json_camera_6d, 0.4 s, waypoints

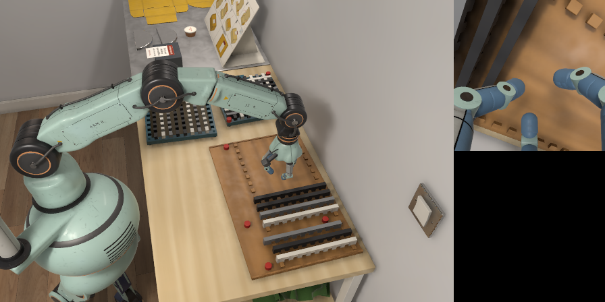R 172 67 1316, 0 69 72, -25 -70 67, 39, tips 0 -14 147, 29 17 147, -29 17 146. Base. Camera 1073, 0 -69 -72
{"arm": {"position": [0.172, 0.067, 1.316], "rotation": [-0.967, 0.183, -0.177, -0.254, -0.699, 0.668], "gripper": 0.039, "thumb": [0.000, -0.014, 0.147], "index": [0.029, 0.017, 0.147], "middle": [-0.029, 0.017, 0.146]}, "base": [0.000, 0.000, 0.000]}

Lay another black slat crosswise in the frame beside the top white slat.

{"arm": {"position": [0.200, 0.105, 1.307], "rotation": [-0.967, 0.189, -0.172, -0.255, -0.697, 0.670], "gripper": 0.039, "thumb": [0.000, -0.013, 0.147], "index": [0.029, 0.018, 0.147], "middle": [-0.030, 0.017, 0.146]}, "base": [0.000, 0.000, 0.001]}
